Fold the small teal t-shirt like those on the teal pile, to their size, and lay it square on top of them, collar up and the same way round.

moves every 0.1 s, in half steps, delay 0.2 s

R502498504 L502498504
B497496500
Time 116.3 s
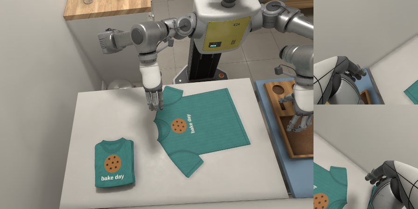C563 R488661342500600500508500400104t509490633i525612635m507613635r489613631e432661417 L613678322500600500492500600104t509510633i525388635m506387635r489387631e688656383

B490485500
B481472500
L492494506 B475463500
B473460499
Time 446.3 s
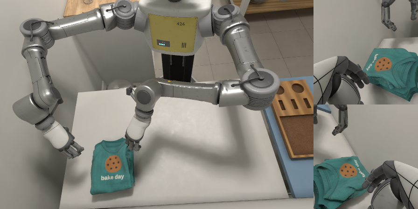C563 R401687300501600501559500420045t514520634i525581635m506581635r488582631e365632404 L463687306500600501548499588045t514480634i525419635m506418635r488418631e565630325

R531520483502514498500t500502500i500496500m500496500r500496500 L465520479498484502500t500498500i500504500m500504500r500504500
R529522483500514500500t500502500i500498500m500499500 L469522478499484504500t500493498i500507498m500503499
R526526486500514500500t501517496i499492498m500496498 L471524478499484504500t500499500i500501500m500501500r500501500
R522526487500514498500t500501500i500499500m500499500 L475528479498484502500t500500501i500499500m500501500
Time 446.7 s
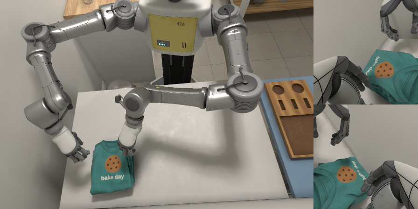C563 R406691297502600502552500415034t514525634i525575635m506575635r488576631e367634401 L456690301499600501539499592034t514475634i525425636m506424636r489424631e557633325

R519528486500514498500t500505499i500497499m500497499 L475530481500484502500t500502500
R517530486500514498500t499493502i501503501m500501501 L478534482501484504500
R514530489500512498500 L484536483499486504500
R510528492500510498500 L489532486498488502500
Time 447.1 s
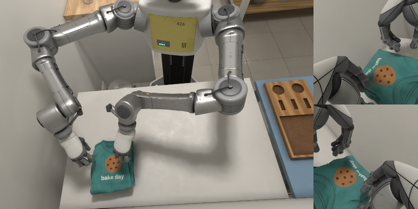C563 R411698292504600502541500409023t516532633i524571634m506573634r488575631e369638396 L448698295497600502526499597030t515472634i525426635m506426635r489425631e546640326

R507522494500510498500 L492524492498490502500t500500501e480516502
R505514497500508500500 L497516495498494502500
R506508499500504500500 L500510498498496502500
L502504500
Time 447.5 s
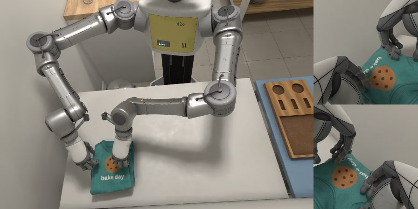C563 R413704290506600502534500406030t515528634i525573635m506574635r488575631e369641395 L445705292495600501518500598030t515473634i525426635m506426635r489425631e542644326

L502500500500498500500
hold
hold
R502498502
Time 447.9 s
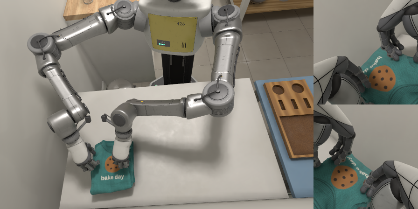C563 R413705290506600502533500405030t515528634i525573635m506574635r488575631e370641394 L445706292494600501516500599030t515472635i525426635m506426635r489425631e542645326

R502502502 L503502503
R502508502 L503506503
R502510502 L502508502
R502510502 L502508502
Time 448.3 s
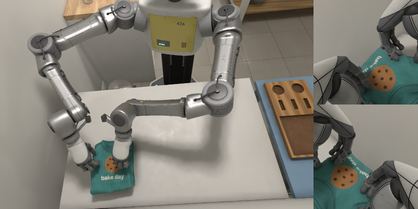C563 R413706290506600502533500406030t515528634i525573635m506574635r488575631e370642394 L445707292494600501516500599030t515472635i525426635m506426635r489425631e542645326

R502508502 L502508502
R502508502e505502493 L502508502
R503508503 L502508502
R501508504500502500500 L503508503
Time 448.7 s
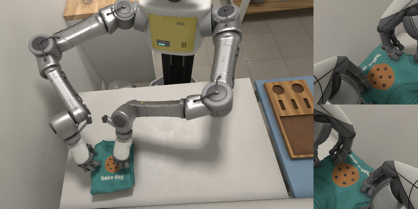C563 R413709290506600502533500406030t515528634i525573635m506574635r488575631e370642394 L445709292494600501516500599030t515472635i525426635m506426635r489425631e542647326

R500510502 L503508503
R502510502 L500508502
R502510502 L502508502
R502510502 L502508502
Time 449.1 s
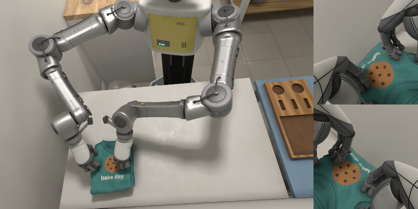C563 R413711290506600502532500405030t515528634i525573635m506574635r488575631e370644394 L445711292494600501516500599030t515472635i525426635m506426635r489425631e541648327

R502510502 L502510502
R502508502 L502510502t500500499
R502506502i500501500
hold
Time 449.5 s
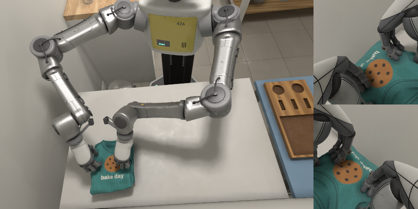C563 R413713290506600502532500405029t515528634i525573635m506573635r488575631e370645394 L445713292494600501516500599030t515472635i525426635m506427635r489425631e541649327

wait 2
Rt500499500m500502501 Lm500499501
Lt500500501
R502498502 L504494499
R502492502i500502501 L504486499
R502482502 L502474500500502500500
R503470503m500502501e503496493 L502462502m501499500e502474500
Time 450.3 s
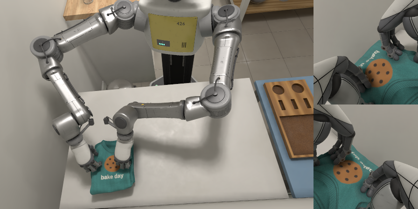C563 R413713290506600502532500405030t515527634i525573635m506573635r488575631e370644394 L445713292494600501516500599030t515472634i525426635m506426636r489425631e541649327

R503462503e502480500 L505454505500502500500
R501458506500498500500i500499499 L508452509500504500500m500501500
R499456506500496502500i500500499m500500499r500501500 L515454511500508500500t500501500i500499500m499500500r500499500
R496458509498494502500m500499499 L520456516500512498500t500500499i500501500m499501500r500501500e526466496
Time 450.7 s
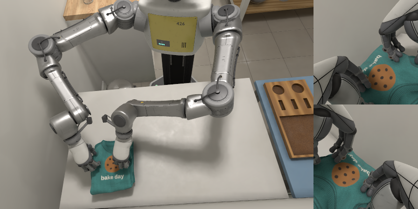C563 R413707290506600502532500405032t515527634i525575636m506575636r488575631e369640395 L445705292494600501517500598030t515472635i525426635m507425636r489425631e543644326

R491464514498492502500t499496500i500504500m500503500r500504500 L525462523499514496500t499503500i500497500m500497500r500497500e528470496
R487466517498490502500t500499500i500501500m500501500r500501500 L526466527499514496500t500501500i500499500m500500499r501500500e528480496
R488468519500490502500t499496500i500503500m500504500r500503500 L528470527500514498500t499503500i500497500m500497500r500497500e532480497
R488470521500492502500t500499500i500500501m500501500r501500500 L528472525500512498500t500500499i500501500m500499500r499500500e530482498
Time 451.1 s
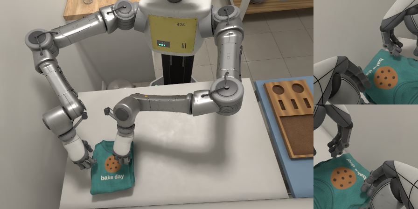C563 R411699292504600501537500407035t514525634i525577635m506576635r488577631e368636398 L450696296496600501526500596033t515474634i525425635m506425636r489424631e550637325

R491470523498492502500t499496500i500504500m500504500r500504500 L528472527502512498500t499503500i500497500m500496500r500496500e528484498
R489472523498492502500t500499500i500501500m500501500r500501500 L531474528502512498500t500501500i500499500m500499500r500499500e533482499
R487474525500494502500t499497500i500503500m500503500r500503500 L533474528500510498500t499504500i500496500m500497500r500496500
R487472527500494502500t500499500i499500500m500499500r500500499 L533474528500510498500t500501500i500499500m500499500r500499500
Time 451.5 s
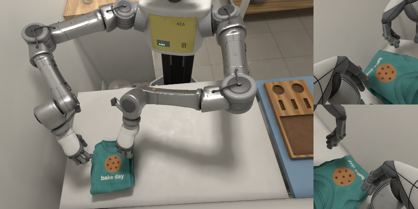C563 R408692296502600501543500410041t514522634i525579636m506579635r489580632e366633402 L456690302498600501536500593037t514476634i525423635m506422635r489422631e558633325

R488474529500492502500t499497500i500503500m500503500r500503500 L533476530500512498500t499503500i500496500m500497500r500497500
R484476532500494502500t500500499i500500499m500501500r500501500 L535478531500512498500t500501500i500499500m500499500r501500500
R485476536500494500500t500497500i500503500m500504500r500503500 L536480533502512500500t499503500i500497500m500497500r500497500
R486476538500494500500t500499500i500501500m500501500r500501500 L538480535502510500500t500501500i500500499m500499500r500499500
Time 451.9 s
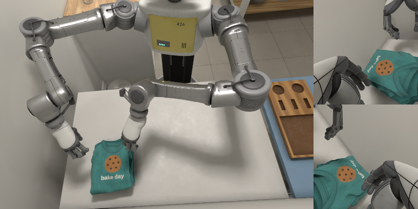C563 R405688301501600501547500412044t514521634i525581636m506580635r489581631e364631407 L462686307499600500542501591042t514478634i525420636m506420635r489420631e564630325

R486478538500494502500t499496500i500504500m500503500r500504500 L538482535500510498500t499503500i500497500m500497500r500496500
R486482538500494502500t500499500i500501500m500500499r500501500 L538486535500510498500t500501500i500499500m500499500r500499500
R487484534500496500500t499496500i500504500m500503500r500503500 L533490530502508500500t499504500i500496500m500497500r500497500
R490488529500496500500t500499500i500501500m500501500r500501500 L528492525502508500500t500501500i500499500m500500499r499500500
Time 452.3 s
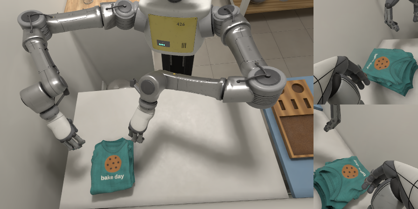C563 R400683310500600500552500414050t513518634i525584635m507584635r489585631e361628416 L470682315499600500551501586048t513481634i525417635m506417636r489416631e575627326

R492492520t499496500i500504500m500504500r500504500 L523494520t499503500i500497500m500497500r500497500
R495494515t499494500i500506500m500506500r500506500 L517496513500504498500t499506500i500494500m500494500r500494500
R498496509t499491500i500509500m500509500r500509500 L510498508t499509500i500491500m500490500r500491500
Rt498490500i500510500m500510500r500510500 Lt498510500i500490500m500489500r500490500
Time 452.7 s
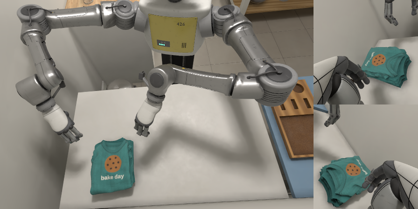C563 R398681315500600500554500416054t513516634i525586635m507586635r489587631e360627421 L475680319499600500555500584051t513483634i525415635m506416635r488415631e579626327

R502498502t498489500i500510500m500511500r500511500 Lt498510500i500490500m500489500r500489500
Rt498489500i500510500m500511500r500511500 Lt498511500i500490500m500490500r500489500
Rt498490499i500510500m500511500r500510500 Lt498511499i500489500m500490500r500489500
Rt499490499i500510499m500510500r500509500 Lt498510499i500491500m500490500r500490500
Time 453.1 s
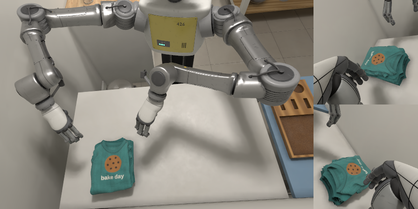C563 R398681316500600500554500416083t511501634i525600635m507600635r489601631e360626421 L476680320500600500555500583079t511496634i525401635m507401635r488400632e580626327

Rm500507500r500507500 Lt499508499i500492499m500491500r500492500
Lm500495500
Ri500501500r500501500
Rt500501501i500500501m500499500r500499500 Lt500499500i500500501m500501500r500501500
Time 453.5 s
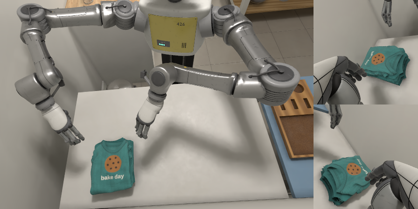C563 R398681316500600500554500416104t509490633i525612635m507612635r488613632e360626421 L476680320500600500555500583104t509509633i525389635m507388635r488388632e580626327

R506498499 L498500498500498502500e496498499
R509500494 L492500493500496502500
R511504485500502500500 L487502486500494502500
R516506478502504498500 L479504480500492502500
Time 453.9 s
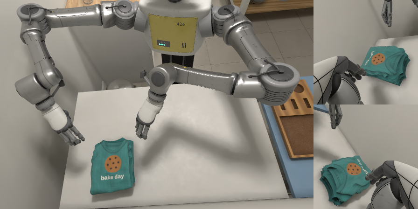C563 R398680316500600500554500416104t509490633i525611635m507612635r488612632e360626420 L476680320500600500555500584104t509509633i525389635m507388635r488388632e579625327

R520508471502506498500 L471506471500490502500
R523512466502508498500 L464510467501488504500
R527516463501508496500 L462514465501486504500
R529516463501508496500 L463516463501486504500
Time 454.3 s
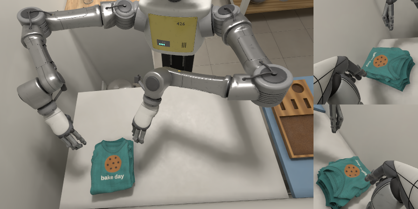C563 R401683310502600501551500414104t509491633i525610636m507612635r488612632e362628414 L470682314498600501549500587104t509509633i525390636m507389635r488388632e572628325

R527518463499510496500 L463518463501486504500
R525520464499510496500e516512460 L464520465499484506500
R524522468499508496500 L464522465499484506500
R524522468499508496500 L466524464499486506500e455524500
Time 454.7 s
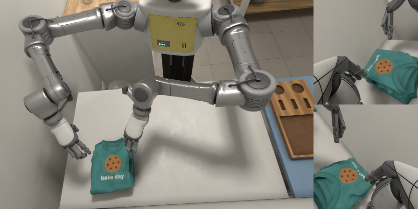C563 R407687301505600502545500410104t509491633i525610636m507612635r488612632e365631405 L461686306496600503539499592104t509509633i525390636m507389635r488388632e562632324

R524524468501508496500 L468524466499486506500e459522501
R520526469501508496500 L468526466499486506500e462524502
R520530471499508496500 L470532468499486506500
R521532473497508497500 L470534468497486507500
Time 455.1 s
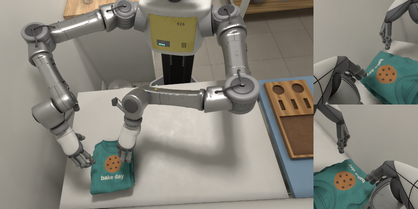C563 R411693294509600503539499408104t509491633i525610636m507612635r488612632e368635398 L452692298492600502528500596104t509509633i525390636m507389635r488388632e554637325

R519532475499508494500 L473534469497488507500
R518532478499508494500 L476538473497488507500
R514528481497508497500 L481534478497490505500
R511524485498506498500e511514483 L486528483499492504500
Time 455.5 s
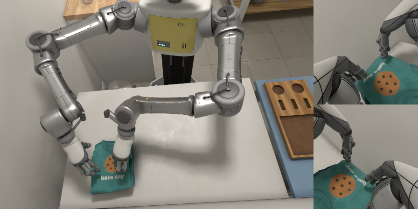C563 R415700287513599502533498406104t509491633i525610636m507612635r488612632e371640393 L445700290487599501519501598104t509509633i525390636m507389635r488388632e546644326

R510516492500504498500 L491518488499494504500
R507508496 L496512493498496502500
R504504499 L500506498498498502500
hold
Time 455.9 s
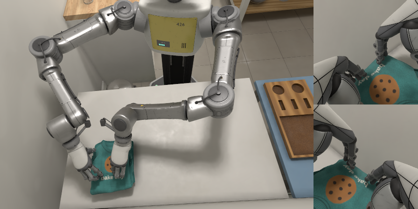C563 R417705284515599501530496405104t509491633i525610636m507612635r488612632e372642390 L442705286485599500513502599104t509509633i525390636m507389635r488388632e543647326

hold
hold
R503500503 L502500502
R502504502 L502504502
R502508502 L502508502
